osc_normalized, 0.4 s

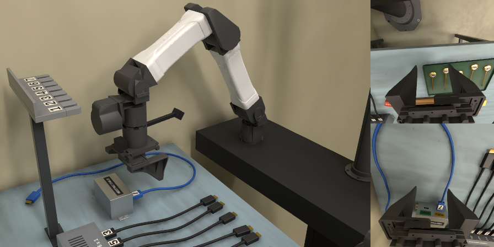R 402 -300 56, -1 -1 -100, -3 100 -1, 75. L 307 300 60, 2 3 -100, 3 100 3, 75. Camera 876 480 630, -53 -72 -44, -81 59 1

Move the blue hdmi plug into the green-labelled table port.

[0.077, 0.090, -0.033, -0.029, -0.374, -0.075, -1.00, 0.000, 0.000, 0.000, 0.000, 0.000, 0.000, -1.00]
